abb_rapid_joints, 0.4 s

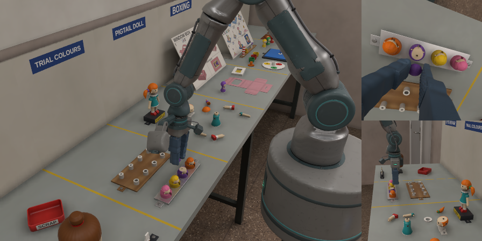R joints -15 31 124 15 23 6, 456 142 73, 1 11 -99, 8 99 11, 22. Torso joints 192. Base. Camera 51 932 760, 37 -77 -51, -90 -43 -1
MoveAbsJ [-15.2,31.1,124.4,15.1,22.7,5.8], vmax, fine, tool0;
g_MoveTo 21.7;
Set_torso [191.9];
Set_base [0.0,0.0,0.0];

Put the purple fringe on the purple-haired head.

MoveAbsJ [-15.5,31.0,124.9,15.1,22.3,5.7], vmax, fine, tool0;
g_MoveTo 18.3;
